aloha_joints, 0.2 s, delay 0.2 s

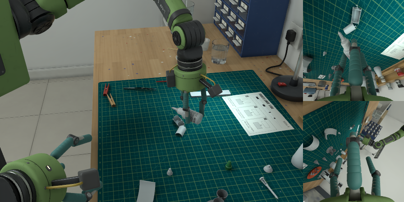R joints 50 28 -37 98 -75 81 -15, 451 10 215, -18 87 -47, -86 8 50, 82. L joints -43 117 20 104 -78 55 35, 451 398 87, 11 -1 -99, -15 99 -3, 41. Torso joints 649. Camera 792 -223 623, -50 65 -57, 80 61 -1
[-0.753, 2.044, 0.347, 1.810, -1.356, 0.955, 0.607, 0.41, 0.874, 0.494, -0.651, 1.705, -1.313, 1.407, -0.258, 0.81, 0.649]

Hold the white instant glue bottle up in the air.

[-0.586, 1.881, 0.306, 1.828, -1.165, 1.083, 0.900, 0.37, 0.876, 0.400, -0.722, 1.608, -1.238, 1.349, 0.183, 0.71, 0.649]
